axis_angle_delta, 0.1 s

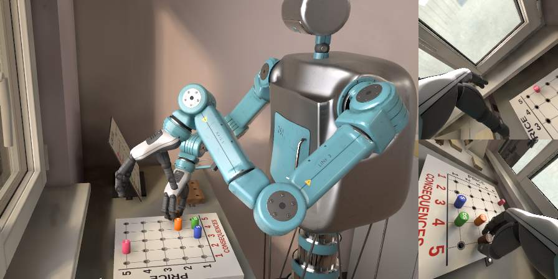R 408 -158 40, 0 0 -100, 77 64 0, 20, tips 15 29 124, 24 63 125, 6 63 125. L 529 99 259, 0 0 -100, -100 0 0, 96, tips 15 12 123, 21 -106 124, 4 -106 125. Base. Camera 646 929 639, -28 -91 -30, -96 28 4

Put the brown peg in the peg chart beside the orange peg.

right position: 0.0 -0.1 1.4; gripper: 2.7; thumb: 0.0 -0.4 0.0; index: 0.0 0.4 0.0; middle: 0.0 0.4 0.0
left position: 0.0 0.0 0.0
